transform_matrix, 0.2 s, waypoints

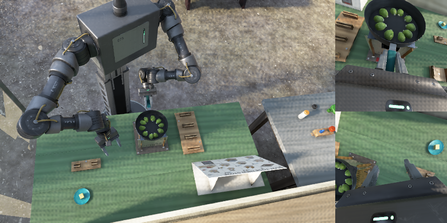R 426 -348 255, 42 0 -91, 0 -100 -1, 70. L 302 -3 175, 67 -39 -63, -51 -86 0, 21. Base. Camera 838 -496 1460, -30 38 -87, 65 75 11
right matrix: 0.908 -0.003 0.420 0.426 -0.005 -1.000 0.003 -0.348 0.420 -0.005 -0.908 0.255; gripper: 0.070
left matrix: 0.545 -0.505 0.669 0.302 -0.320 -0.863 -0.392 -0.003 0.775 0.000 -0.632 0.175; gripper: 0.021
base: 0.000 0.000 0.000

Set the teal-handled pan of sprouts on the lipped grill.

right matrix: 0.906 -0.005 0.422 0.426 -0.008 -1.000 0.006 -0.348 0.422 -0.009 -0.906 0.255
left matrix: 0.548 -0.503 0.669 0.302 -0.320 -0.864 -0.388 -0.003 0.773 -0.002 -0.634 0.176; gripper: 0.000
base: 0.000 0.000 0.001
